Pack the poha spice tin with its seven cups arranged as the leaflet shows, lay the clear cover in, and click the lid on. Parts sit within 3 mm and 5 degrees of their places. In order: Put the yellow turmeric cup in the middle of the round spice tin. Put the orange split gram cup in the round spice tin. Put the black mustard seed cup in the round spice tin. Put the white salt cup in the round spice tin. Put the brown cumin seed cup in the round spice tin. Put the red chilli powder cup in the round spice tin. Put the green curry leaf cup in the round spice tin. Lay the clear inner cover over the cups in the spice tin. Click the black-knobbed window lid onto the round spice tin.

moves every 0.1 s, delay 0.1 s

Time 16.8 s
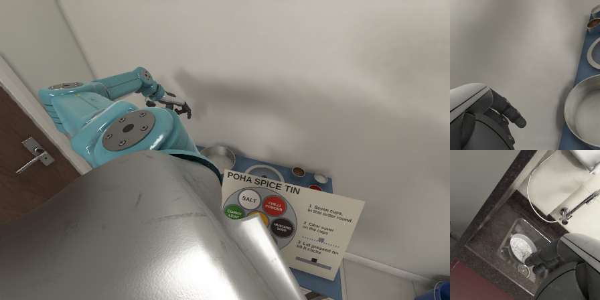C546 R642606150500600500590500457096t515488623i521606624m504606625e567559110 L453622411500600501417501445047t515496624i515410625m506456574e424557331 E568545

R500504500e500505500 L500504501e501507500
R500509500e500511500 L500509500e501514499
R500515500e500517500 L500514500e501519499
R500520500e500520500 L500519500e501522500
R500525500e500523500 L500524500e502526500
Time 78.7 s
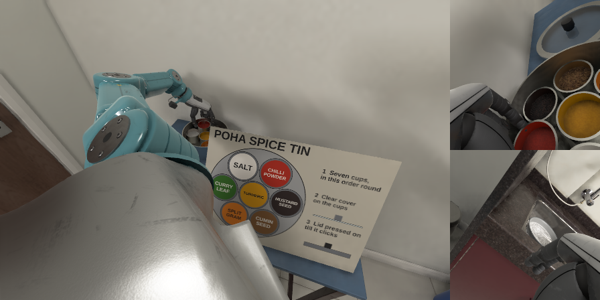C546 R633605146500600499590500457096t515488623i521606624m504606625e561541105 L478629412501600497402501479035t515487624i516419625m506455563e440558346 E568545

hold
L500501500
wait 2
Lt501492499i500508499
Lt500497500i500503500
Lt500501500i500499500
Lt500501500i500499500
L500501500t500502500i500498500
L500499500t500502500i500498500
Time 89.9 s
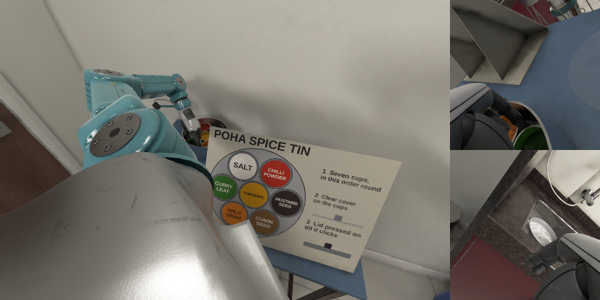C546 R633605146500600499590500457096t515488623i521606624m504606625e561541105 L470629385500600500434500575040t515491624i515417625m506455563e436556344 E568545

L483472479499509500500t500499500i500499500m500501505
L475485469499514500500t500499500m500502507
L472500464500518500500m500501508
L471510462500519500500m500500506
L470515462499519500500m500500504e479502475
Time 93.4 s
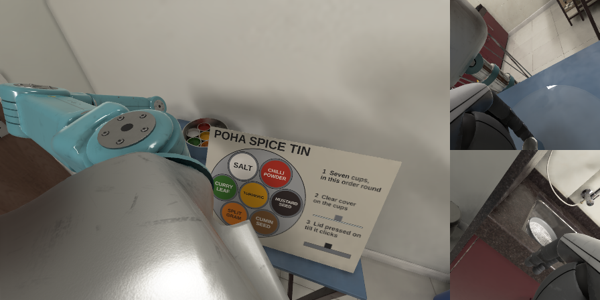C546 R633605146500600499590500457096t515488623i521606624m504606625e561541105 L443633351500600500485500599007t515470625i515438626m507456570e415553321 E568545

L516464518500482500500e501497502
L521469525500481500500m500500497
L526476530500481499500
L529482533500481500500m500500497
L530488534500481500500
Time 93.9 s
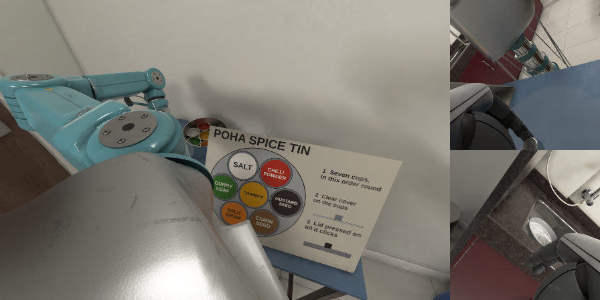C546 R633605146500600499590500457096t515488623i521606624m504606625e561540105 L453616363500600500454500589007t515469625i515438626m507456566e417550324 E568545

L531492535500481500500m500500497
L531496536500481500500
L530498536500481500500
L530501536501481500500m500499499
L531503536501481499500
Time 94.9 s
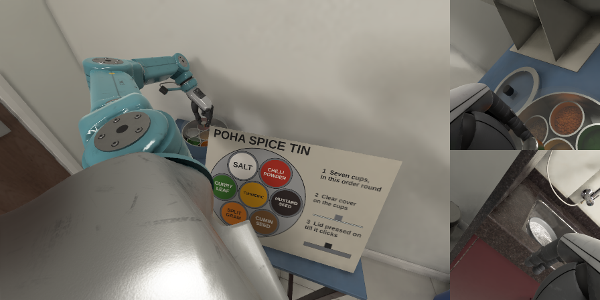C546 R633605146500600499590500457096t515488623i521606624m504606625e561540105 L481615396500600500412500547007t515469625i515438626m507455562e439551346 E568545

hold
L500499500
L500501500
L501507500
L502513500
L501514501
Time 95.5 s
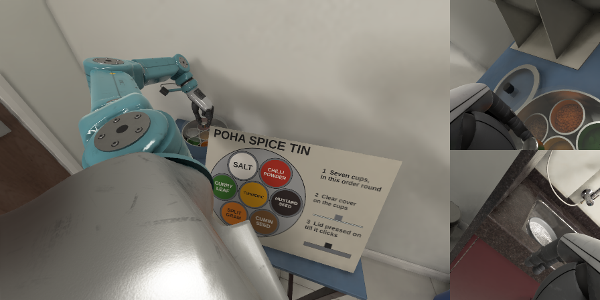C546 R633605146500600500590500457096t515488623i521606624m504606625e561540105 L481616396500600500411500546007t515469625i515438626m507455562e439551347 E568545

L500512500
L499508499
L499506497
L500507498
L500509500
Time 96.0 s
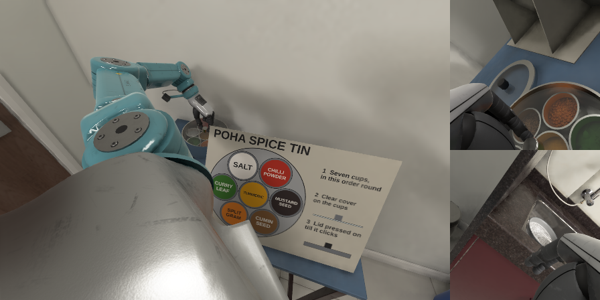C546 R633605146500600499590500457096t515488623i521606624m504606625e561540105 L481622396500600500411500546007t515469625i515438626m507455562e441551348 E568545

L500509501
L500507501
L500504501
hold
hold
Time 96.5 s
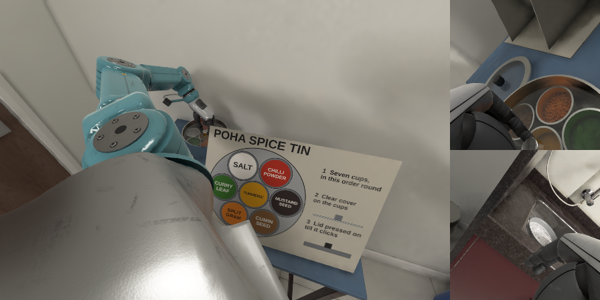C546 R633605146500600499590500457096t515488623i521606624m504606625e561540105 L481626396500600500411500546007t515469625i515438626m507455562e442552349 E568545

Lt501491497i501509497
Lt500497499i500503499
L500500499t500501500i500499500
Lt500501500i500499500
L500500500t500502500i500498500
L500498500t500502500i500498500
L502488500t500505500i500495500m500500502
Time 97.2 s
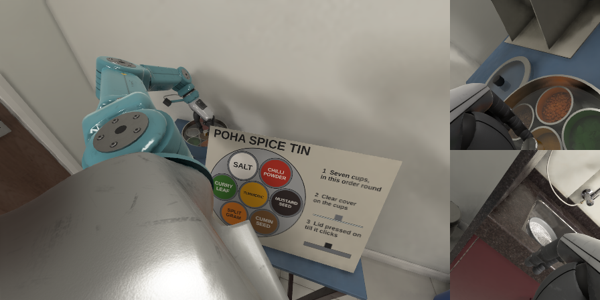C546 R633605146500600500590500457096t515488623i521606624m504606625e561540105 L481626396500600500411500546010t515471625i515436626m507455562e442552349 E568545

L506478498t500506500i500493500
L521478492500496500500i500495500m500501508
L536483485500492500500m500502508
L546491482500490499500m499501508
L548499481499489499500
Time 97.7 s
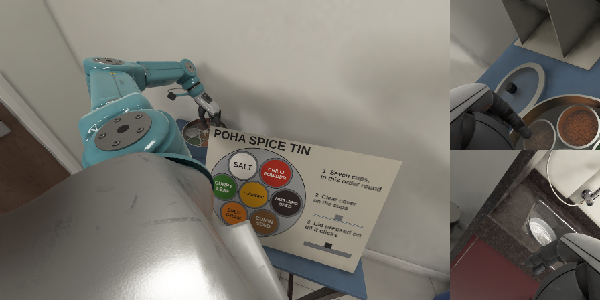C546 R633605146500600499590500457096t515488623i521606624m504606625e561540105 L490618393500600500409500541019t515477625i515429626m507457569e438550346 E568545

L549504481499488500500
L549507481500487500500m500499502
L549508481500487499500
L547510481500488499500
L547512481500488499500
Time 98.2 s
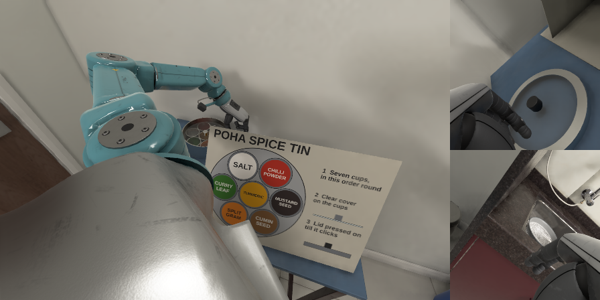C546 R633605146500600499590500457096t515488623i521606624m504606625e561540105 L516620383500600500402500520020t515478625i515429626m506457574e441549348 E568545

L546512482500488499500
L541511484500489499500
L532510487500491500500
L518506492
L506502497
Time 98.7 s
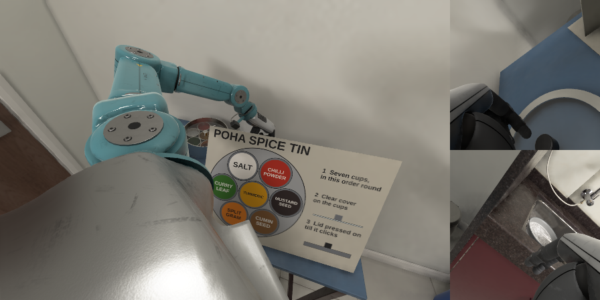C546 R633605146500600499590500457096t515488623i521606624m504606625e561540105 L538625374500600500400500501020t515478625i515429626m506456574e453548354 E568545

hold
hold
L500500500
L500501500t501501500i500498500
L500508500t501503500i500497500
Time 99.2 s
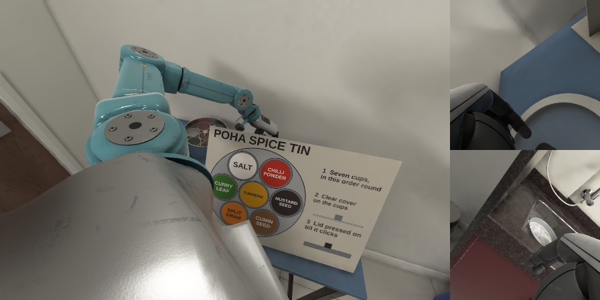C546 R633605146500600500590500457096t515488623i521606624m504606625e561540105 L539626374500600500400500499020t515478625i515429626m506456574e454548354 E568545

L500516500t500503500
L500519501500499500500
L500516501
L499510500
hold
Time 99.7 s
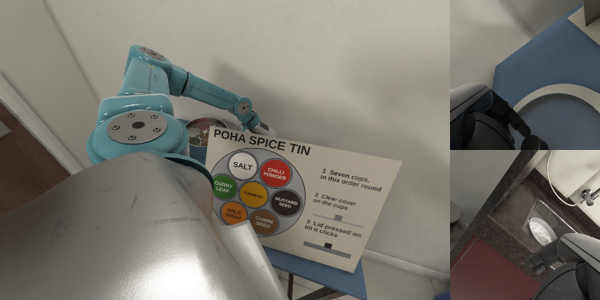C546 R633605146500600499590500457096t515488623i521606624m504606625e561540105 L539633374500600500400500499024t515481625i515426626m506456574e457549355 E568545

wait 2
Lt500493500i500507500
Lt500487500i500513500
Lt500489500i500511500
Lt500494499i500506499m500500499
Lt501490497i502510496m500500497
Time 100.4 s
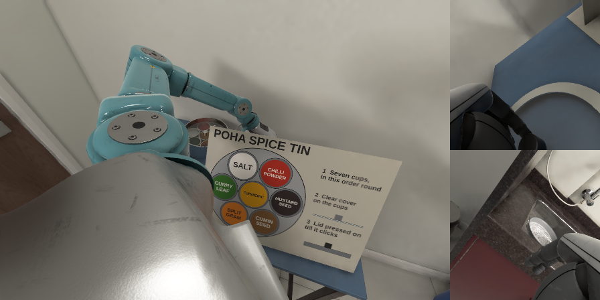C546 R633605146500600499590500457096t515488623i521606624m504606625e561540105 L539634374500600500400500499013t515473625i515434626m506456574e457549355 E568545

Lt502484495i503516494
L500493500m500500497
L498481501501499500500t501484495i502516495m500500497
L492467503501496500500m500500497
L482457507500493500500m500500497
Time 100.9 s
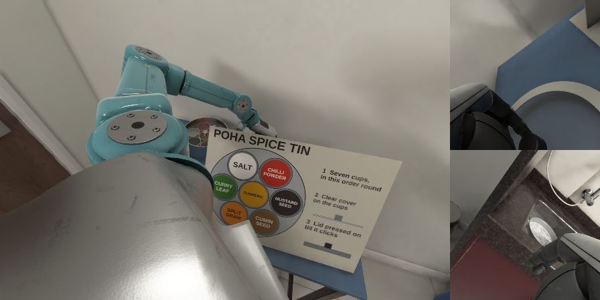C546 R633605146500600499590500457096t515488623i521606624m504606625e561540105 L538629374500600501400500497011t515472624i516435625m506456570e455548355 E568545

L471458512499490500500
L461466516500489500500m500500497
L453477518500490500500
L450485520500490500500e465501476
L448492521500490500500m500500497e468503475
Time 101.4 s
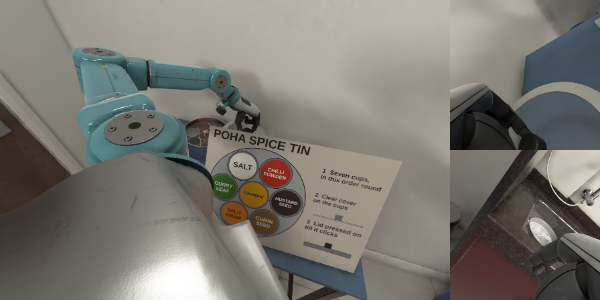C546 R633605146500600500590500457096t515488623i521606624m504606625e561540105 L519612381500600501402500480011t515472624i516435625m506456566e437546345 E568545

L447497520500490500500
L447500520500490500500
L447501520500492500500
L451503519500495501500
L458503516
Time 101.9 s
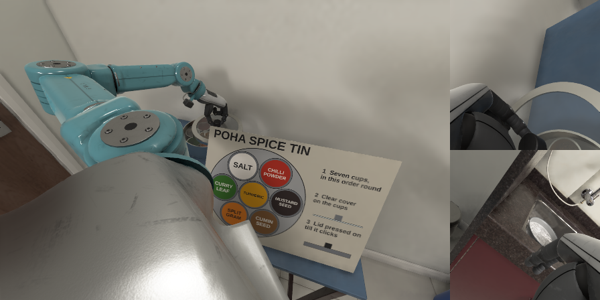C546 R633605146500600500590500457096t515488623i521606624m504606625e561541105 L494611391501600501406501465011t515472624i516435625m506456564e423547333 E568545

L471502511
L486501505500500500500
hold
hold
L500507500
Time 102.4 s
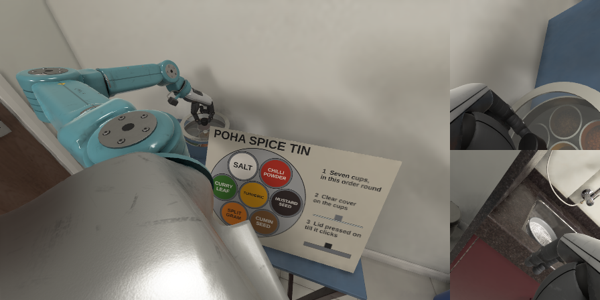C546 R633605146500600499590500457096t515488623i521606624m504606625e561541105 L481612396500600501407501463011t515472624i516435625m506456564e421550330 E568545

L500513499
L500515499
L500512500
L499507501
L499503502
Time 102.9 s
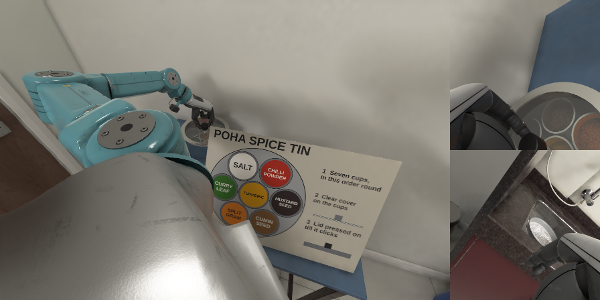C546 R633605146500600499590500457096t515488623i521606624m504606625e561541105 L481618396500600501407500463011t515472624i516435625m506456564e421551331 E568545

L500503501
L500504499
L500503499
hold
hold
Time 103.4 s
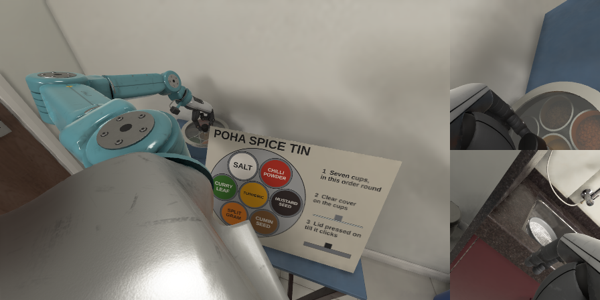C546 R633605146500600499590500457096t515488623i521606624m504606625e561541105 L481620396500600501407501463011t515471624i516435625m506456564e422552331 E568545

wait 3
L499500499
hold
hold
Lt502488497i502512497m500499499
Lt500496499i500504499m500499500
L499502500t500501500i500499500m500501500
L500504500t500502500i500499500m500501501
L500509500t500502500i500499500
L500513500t500503500i500499500
L499517499t500506500i500494500m500500501
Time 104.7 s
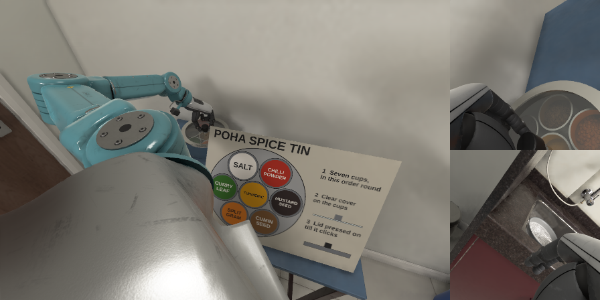C546 R633605146500600500590500457096t515488623i521606624m504606625e561541106 L481621396501600501407501463014t515474624i515433625m506456564e422552332 E568545

L499519499t500513500i500487500m500500505
L498519499t501515501i500484500m500501507
L498517499t501516502i500482501m500501507
L498508499t501518502i500481501m500500506
L497497499t501519502i499481501
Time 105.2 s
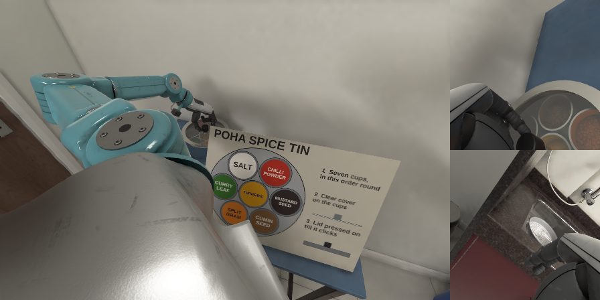C546 R633605147500600500590500457096t515488623i521606624m504606625e561541106 L482621397500600501407501463018t514476622i516428624m506457571e422553333 E568545

L498484499t501519502i499483501e495498494
L500471500t501507500i500495500
L500464500t500495500i500507500
L501464499t500490500i500511500
L500468500
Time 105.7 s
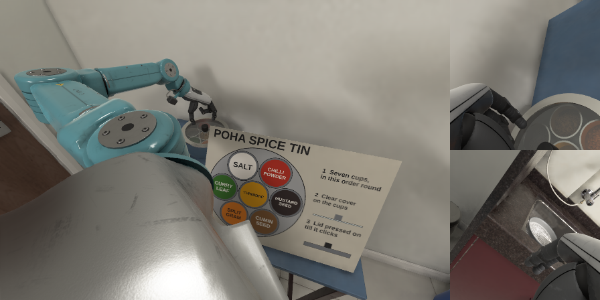C546 R633605146500600500590500457096t515488623i521606624m504606625e561540105 L481609396500600501407501463040t516491624i515415625m506457574e420550330 E568545

L500475500
L500486500
hold
hold
hold
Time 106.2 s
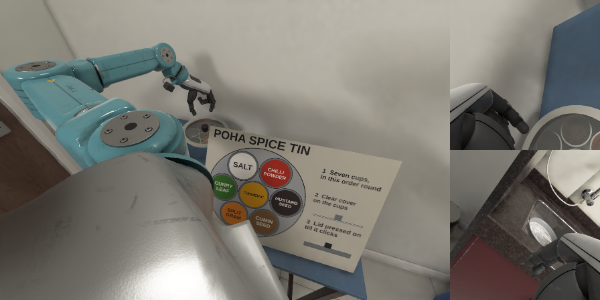C546 R633605146500600499590500457096t515488623i521606624m504606625e561540105 L481600396500600501407500463031t515485625i515421625m506457574e420547329 E568545

hold
hold
hold
hold
hold
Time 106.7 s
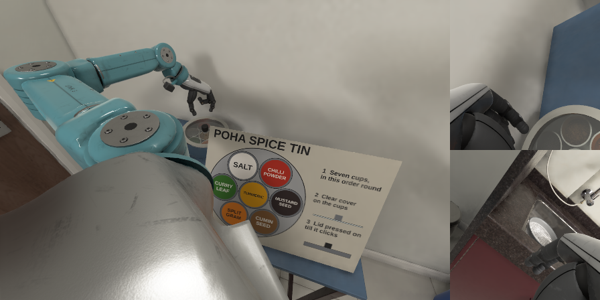C546 R633605146500600500590500457096t515488623i521606624m504606625e561540105 L481600396500600501407500463031t515485625i515421625m506457574e420547329 E568545

hold
hold
hold
hold
hold
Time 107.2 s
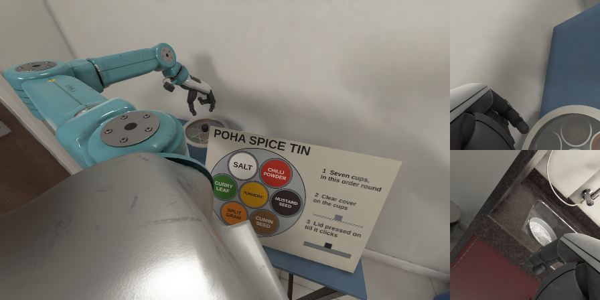C546 R633605146500600500590500457096t515488623i521606624m504606625e561540105 L481600396500600501407500463031t515485625i515421625m506457574e420547329 E568545

done
